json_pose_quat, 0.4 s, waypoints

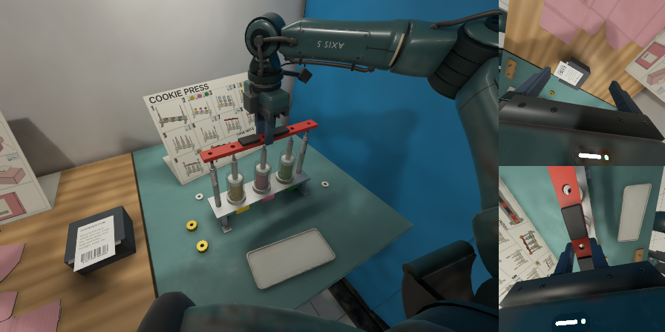R 495 -199 240, 1 -4 -100, -99 -16 -1, 30. L 432 340 296, 0 0 -100, 88 48 0, 110. Base. Head -19 41. Camera 109 -27 512, 71 -24 -66, -33 -95 0
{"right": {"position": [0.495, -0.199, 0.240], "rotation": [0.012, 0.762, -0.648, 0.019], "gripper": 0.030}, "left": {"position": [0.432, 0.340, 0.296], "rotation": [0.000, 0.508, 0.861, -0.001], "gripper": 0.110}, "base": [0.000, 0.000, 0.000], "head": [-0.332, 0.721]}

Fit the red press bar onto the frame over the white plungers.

{"right": {"position": [0.495, -0.200, 0.221], "rotation": [0.016, 0.762, -0.648, 0.021], "gripper": 0.020}, "left": {"position": [0.431, 0.340, 0.295]}, "head": [-0.334, 0.721]}
